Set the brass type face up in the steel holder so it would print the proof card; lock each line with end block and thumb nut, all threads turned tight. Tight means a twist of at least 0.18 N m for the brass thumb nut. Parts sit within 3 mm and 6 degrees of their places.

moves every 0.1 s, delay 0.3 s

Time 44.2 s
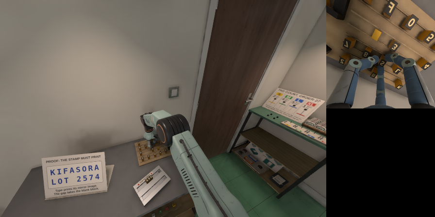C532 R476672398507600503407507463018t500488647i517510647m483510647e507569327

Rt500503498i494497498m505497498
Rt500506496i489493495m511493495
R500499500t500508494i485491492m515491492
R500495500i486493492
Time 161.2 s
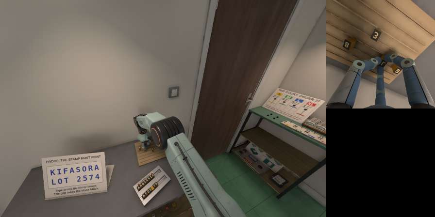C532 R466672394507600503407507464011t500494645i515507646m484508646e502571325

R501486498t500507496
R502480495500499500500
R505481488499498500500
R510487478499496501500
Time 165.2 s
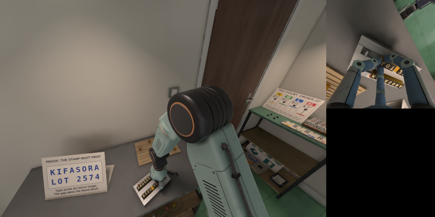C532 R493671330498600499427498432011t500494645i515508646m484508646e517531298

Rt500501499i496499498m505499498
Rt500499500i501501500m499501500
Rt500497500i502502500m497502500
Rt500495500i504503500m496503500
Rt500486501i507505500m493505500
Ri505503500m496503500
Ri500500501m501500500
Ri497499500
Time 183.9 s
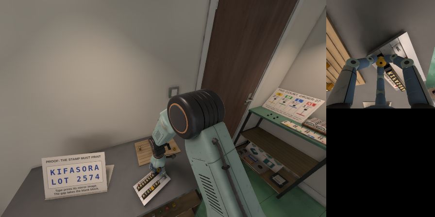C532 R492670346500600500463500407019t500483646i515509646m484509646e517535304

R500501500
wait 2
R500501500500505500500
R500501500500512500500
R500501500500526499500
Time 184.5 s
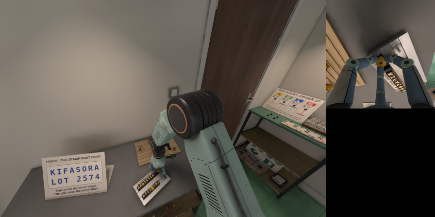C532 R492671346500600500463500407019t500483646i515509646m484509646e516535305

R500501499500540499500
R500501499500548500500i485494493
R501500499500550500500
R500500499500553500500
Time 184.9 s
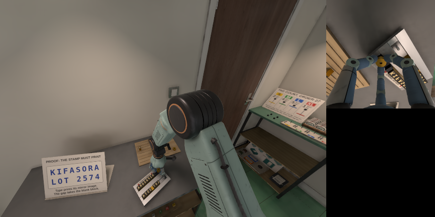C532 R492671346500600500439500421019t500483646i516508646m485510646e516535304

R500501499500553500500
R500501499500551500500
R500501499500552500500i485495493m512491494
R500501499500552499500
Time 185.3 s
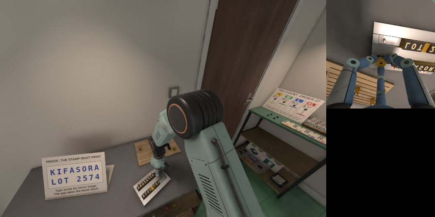C532 R492671346500600500400500493019t500483646i515508646m484510646e516535304

R500501500500551499500
R499501500500552500500
R500501500500552500500
R500501500500552500500
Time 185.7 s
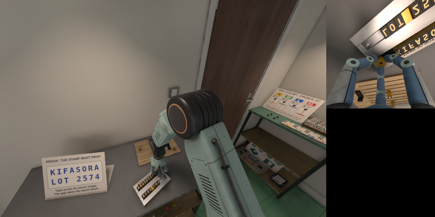C532 R492671345500600500418500557019t500483646i515508646m484510646e516535304

R499501500500551500500
R500501500500552500500
R500501500500552500500
R500501500500552500500
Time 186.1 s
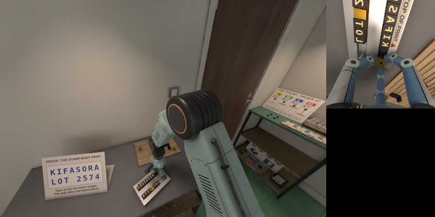C532 R492671345500600500481500598019t500483646i515508646m484509646e516535304

R500501500500551500500
R500501500500552500500
R500501500500551500500
R500501500500551500500
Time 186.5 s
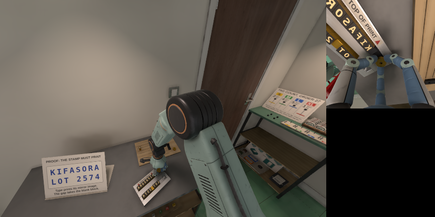C532 R492671345500600500555500583019t500483646i515508646m484509646e516535304

R500501500500551500500
R500501500500552500500
R500501500499551500500
R500501500499550500500
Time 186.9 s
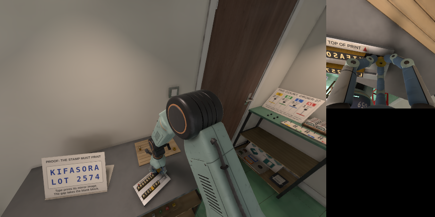C532 R491671346500600501598500522019t500483646i515508646m484509646e516535304

R500501500500546499500
R500500500500532499500i485495493m511491493
R500500500500518500500
R500501500500508500500
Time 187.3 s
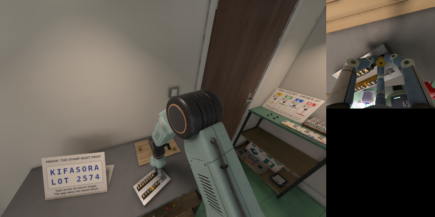C532 R492671346500600500586500449019t500483646i515508646m484509646e516536304

hold
hold
R500499500t500507497i489496495m509494495
R500498499t500502499i496498499m503498499
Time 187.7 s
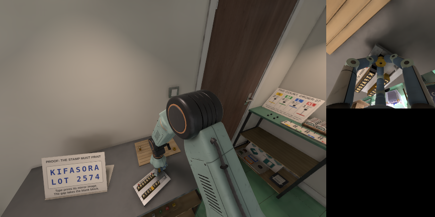C532 R492671346500600500571500430019t500483646i514509646m483508646e516536305

R500498499t500499500i501500500m499500500
R500497499500499500500t500497500i503502500m497502500
R500495500500495500500
R500494500500487500500
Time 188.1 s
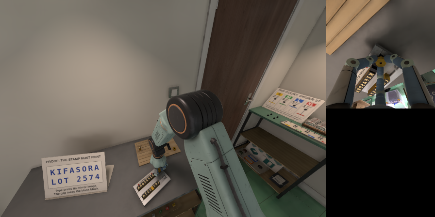C532 R492671346500600500571500430021t500482647i515509647m483509646e516535304

R500495500500472500500t500498500i502501500m501500500
R500497500500458501500m501500500
R500499500500450501500m500501501
R500500500500446500500t500499500i501500500
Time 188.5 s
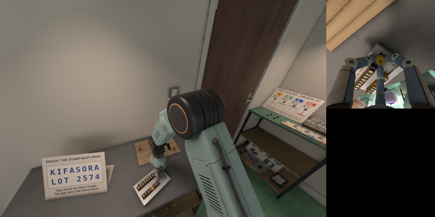C532 R492669346500600500585500448027t500479647i518511647m480510646e517534303

R500500500500444500500
R500500500500444500500
R500500500500443500500
R500500500500444500500
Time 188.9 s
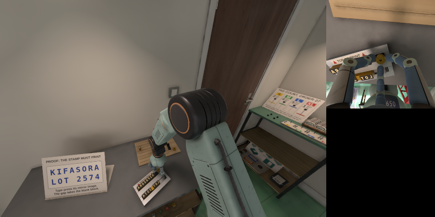C532 R492668346500600500599500513029t500478647i519511647m480511647e517534303

R500500500500445500500
R500500500499444500500
R500500500499444500500
R500500500500443501500
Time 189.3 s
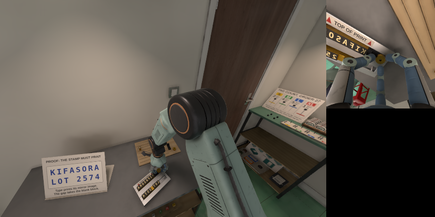C532 R492668346500600501548499588029t500477647i519511647m480511647e517534303

R500500500500445501500
R500500500500445500500
R500500500500444500500
R500500500500444500500
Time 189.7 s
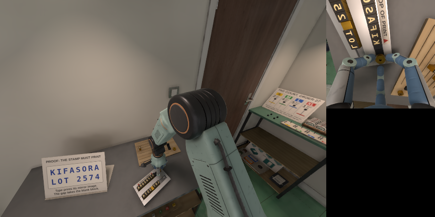C532 R492668346500600500477500597029t500477647i519511647m480511647e517534303

R500500500500444500500
R500500500500444500500
R500500500500444500500
R500500500500445500500
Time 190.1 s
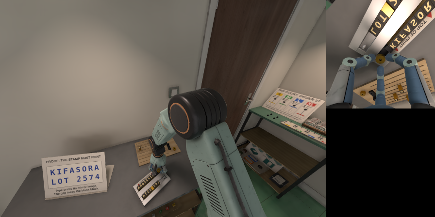C532 R492668346500600500413500549029t500477647i519511647m480511647e517534303

R500501500500443500500
R500502500500444500500
R500503500500447500500
R500505500500452500500
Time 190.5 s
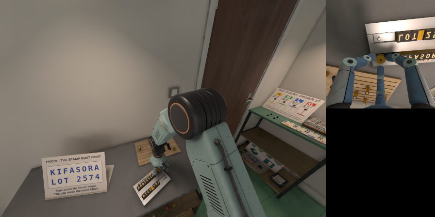C532 R492668346500600500405500468029t500477647i519511647m480511647e517534303

R500505500500464500500
R500504500500480500500
R500502500500492500500
R500501500
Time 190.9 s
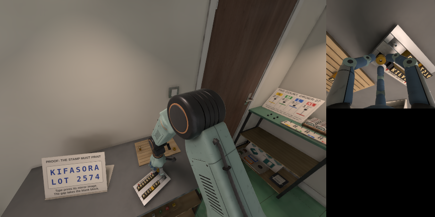C532 R492670346500600500452500412029t500477647i519511647m480511647e516535304

hold
R500500500500500500500
hold
Rt500505500i495497500m505497500
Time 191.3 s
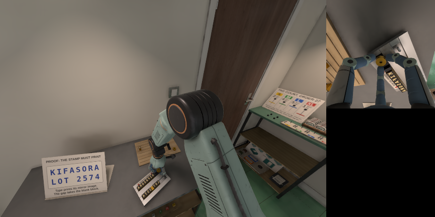C532 R492671346500600500463500407029t500478647i519511647m480511647e516535304

hold
Rt500505500i495497500m505497500
Rt500505500i500500499m501500499
Rt500504498i494496497m506497497
Rt500507496i488493494m511494494
R500501500500501500500t500508495i486492493m513492493
R499500500500505500500t500506497i489493495m510494495
R500500500500511500500i489494495
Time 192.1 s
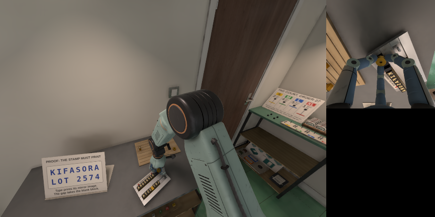C532 R492671346500600500463500407021t500483647i517510647m484510647e516535304

R500500500500525500500t500507497
R500500500500540500500
R500500501500548500500
R500500500500550500500t500508497i487494494m510493495
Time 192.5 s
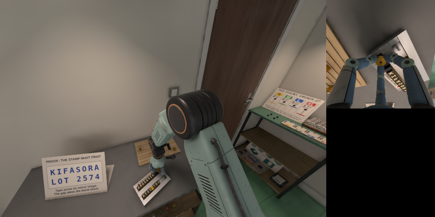C532 R492671346500600500446500416020t500482646i516509647m485509646e516535304

R500500500500552500500t500509496i486493493m511492494
R501500500500552500500t500510495i485493492m512491493
R501500500500552500500
R500500500500552500500
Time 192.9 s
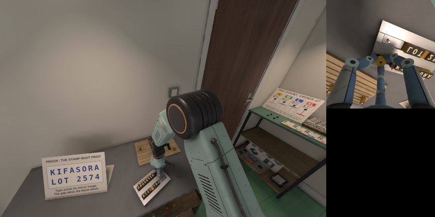C532 R492671346500600500406500465019t500482646i516509647m485509646e516535304

R500500500500552499500
R500500500500552499500
R500500500500552500500
R501500499500552500500
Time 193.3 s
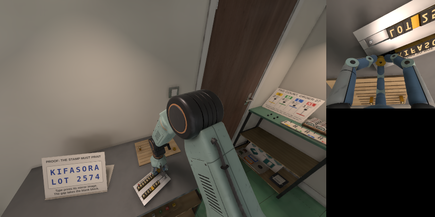C532 R492671346500600500408500540019t500483646i516509646m485509646e516535304

R500500499500552500500
R500500499500552500500
R500499499500552500500
R500499499500552500500
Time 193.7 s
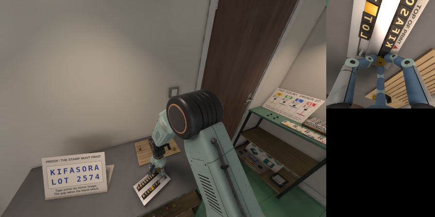C532 R492671346500600500463500593019t500483646i515509646m485509646e516535304

R500500499500552500500
R500500499500552500500
R500500499500552500500
R499500500500551500500
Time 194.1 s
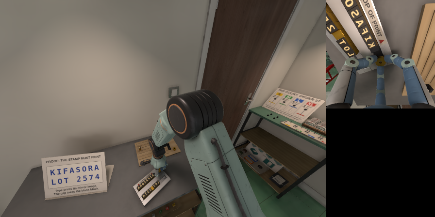C532 R492671346500600500546500589019t500483646i515509646m485509646e516535304

R499499500500552499500
R499499500500551499500
R499500500500551500500
R499500500500551500500
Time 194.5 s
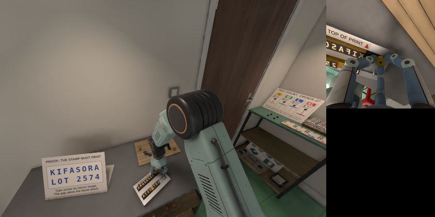C532 R492671346500600500595500530019t500483646i515509646m485509646e516535304

R499499500500550500500i487491493m512490493
R499499500500545500500
R499500500500533500500
R499500500500518500500
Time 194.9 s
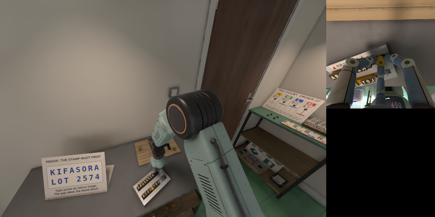C532 R492671346500600500591500458019t500483646i516509646m485509646e516536304

R499499501501508500500
hold
R499500500500500500500
hold
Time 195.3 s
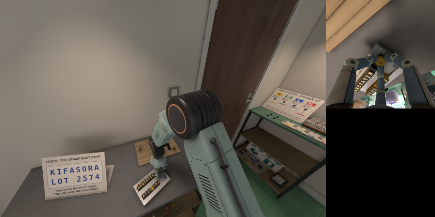C532 R492671346500600500572500430019t500483646i516509646m485509646e516536304

Rt500508497i489494495m508493495
R499498501t500503499i496498499m503497499
R500497501t500499500i501501500m499501500
R500497501t500497500i502501500m497501500
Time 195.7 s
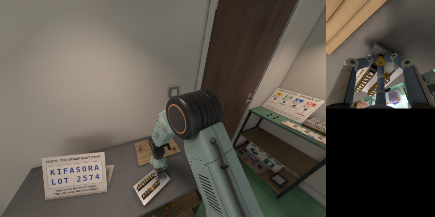C532 R492671346500600500571500430019t500483646i516509646m485509646e516536304

R500497501500499500500i502501499m498501499
R500496500500495500500
R500496500500487500500
R500497500500472500500i501501500m499501500
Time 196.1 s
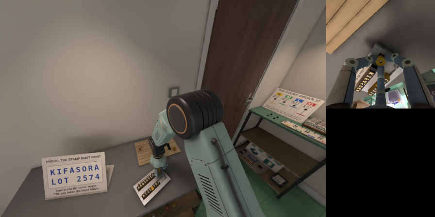C532 R492670346500600500572500430025t500480646i518510647m482511647e516535304

R500498500500458500500t500499500m498501500
R500498500500449501500
R500499500500445501500t500498500
R500500500500445500500
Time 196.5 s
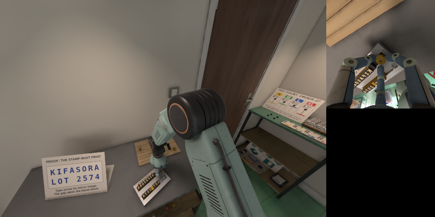C532 R492669346500600500593500463027t500479646i519511646m482511646e517534303

R500500500500445500500
R500500500500444500500
R500500500500444500500
R500500500500444500500
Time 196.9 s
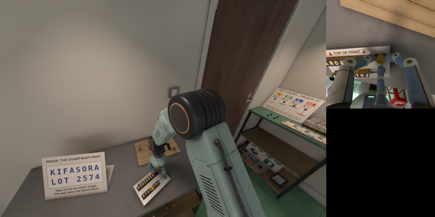C532 R492669346500600500590500543029t500477646i520511646m480512646e517534303

R500500500500445500500
R500500500499444500500
R500500500499443500500
R500500500500444501500
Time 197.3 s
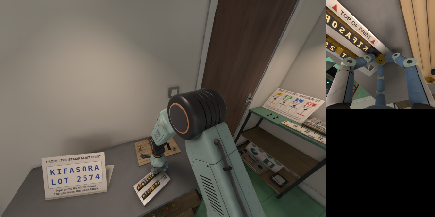C532 R492669346500600501539499592029t500477646i520511646m480512646e517534303

R500500500500444501500
R500500500500444500500
R500500500500443500500
R500500500500444500500
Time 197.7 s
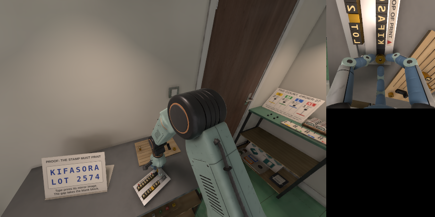C532 R492668346500600500449500586029t500477646i520511646m480512646e517534303

R500500500500444500500
R500500500500444500500
R500500500500444500500
R500501500500444500500
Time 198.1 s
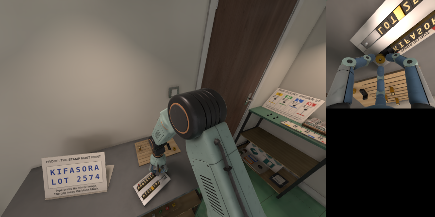C532 R492669346500600500404500529029t500477646i520511646m480512646e517534303

R500502500500444500500
R500503500500447501500
R500505500500452501500
R500505500500465500500
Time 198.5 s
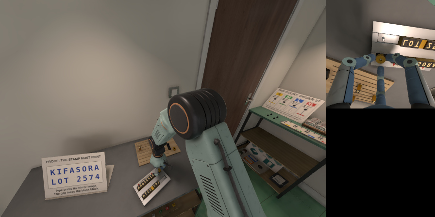C532 R492669346500600500415500448029t500477646i520511646m480512646e517534303

R500504500500480500500
R500503500500492500500
hold
hold
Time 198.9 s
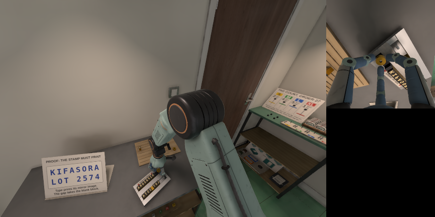C532 R492671346500600500459500409029t500477646i520511646m480512646e516535304

hold
Rt500504500i496498500m503498500
hold
Rt500504500i496498500
Rt500504500i499500500m503498500
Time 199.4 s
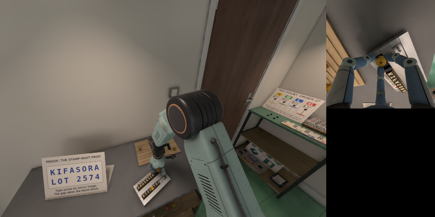C532 R492671346500600500463500407028t500478646i519511646m481511646e516536305

Rt500499501m503498501
Rt500499500m503498501
Rt500504498i494496497m503498498
R500500500t500508496i490494495m508495495
R500500500500502500500t500506498i493496497m505497497
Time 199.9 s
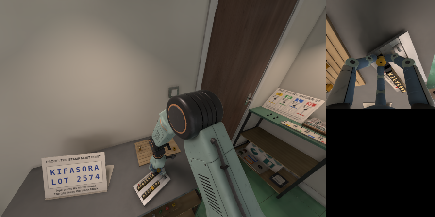C532 R492671346500600500463500407022t500481647i517510647m484509647e516536305

R500500500500507500500t500506498i492496497m506497497
R500499500500518500500t500507498i491495496m507496496
R500500500500533500500t500507497i489495495m508495495
R500500500500544500500t500508497
R500499500500550499500
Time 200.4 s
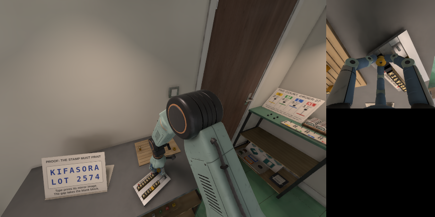C532 R492671346500600500446500416020t500482646i516509646m485509646e516536304

R500499500500551499500t500509496i487494494m509494495
R500500500500551500500t500510495i486493493m511493494
R500500500500552500500m512493494
R500499500500552500500
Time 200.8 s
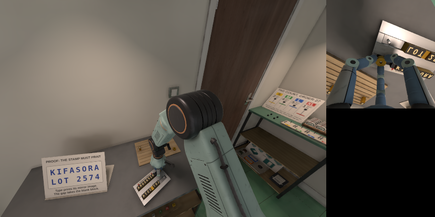C532 R492671346501600500406501465020t500482646i516509646m485509646e516536304

R500499500500551500500
R500500500500551500500i486493493
R500500500500551500500
R500499500500551500500
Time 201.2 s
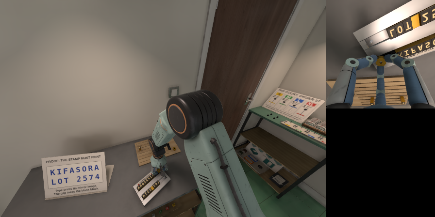C532 R492671346500600500409500541019t500482646i516509646m485509646e516536305

R500499500500553500500
R500500500500553499500
R500500500500552499500
R500499500500551500500
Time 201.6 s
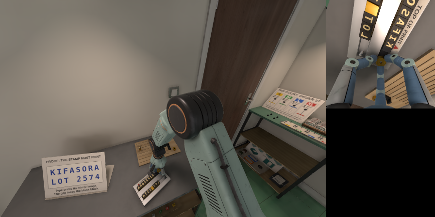C532 R492671346500600500462500593019t500482646i516509646m485508646e516536305

R500499500500551500500
R500500500500552500500
R500500500500552499500i485493492m511494494
R500499500500552499500
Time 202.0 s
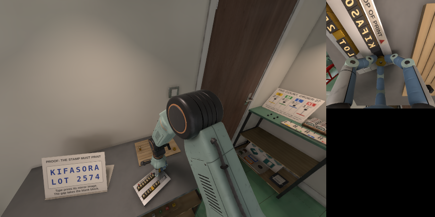C532 R492671346500600500538500592019t500482646i516509646m485508646e516536305

R500499500500551500500
R500499500501552500500
R500500500500553499500
R500500500500552500500
